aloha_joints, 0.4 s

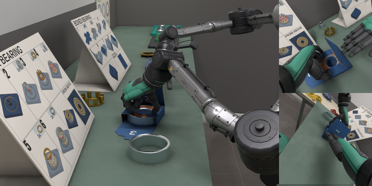R joints 84 40 -85 91 111 -56 -51, 496 -32 24, -1 8 -100, -1 100 8, 30, tips 56 104 74, 27 143 97, 4 156 99, -17 145 98, -40 123 85. L joints 34 50 -30 120 46 -69 51, 503 150 39, -1 -35 -94, -100 1 1, 42, tips 15 -8 118, 15 -86 119, 6 -44 75, -10 -40 66, -21 -39 60. Torso joints 230. Base. Camera 161 1061 426, 34 -88 -32, -93 -36 -1
[0.586, 0.877, -0.528, 2.102, 0.800, -1.211, 0.899, 0.44, 0.015, -0.008, 0.118, 0.015, -0.086, 0.119, 0.006, -0.044, 0.075, -0.010, -0.040, 0.066, -0.021, -0.039, 0.060, 1.462, 0.697, -1.488, 1.581, 1.931, -0.978, -0.888, 0.32, 0.056, 0.104, 0.074, 0.027, 0.143, 0.097, 0.004, 0.156, 0.099, -0.017, 0.145, 0.098, -0.040, 0.123, 0.085, 0.230, 0.000, 0.000, 0.000]

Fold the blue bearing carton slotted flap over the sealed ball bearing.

[0.570, 0.876, -0.535, 2.098, 0.778, -1.189, 0.900, 0.45, 0.012, -0.007, 0.118, 0.014, -0.086, 0.120, 0.006, -0.043, 0.075, -0.010, -0.041, 0.066, -0.021, -0.039, 0.060, 1.466, 0.664, -1.510, 1.559, 1.950, -0.946, -0.894, 0.32, 0.056, 0.104, 0.074, 0.027, 0.143, 0.097, 0.005, 0.154, 0.100, -0.018, 0.145, 0.097, -0.040, 0.123, 0.086, 0.230, 0.000, 0.000, 0.000]
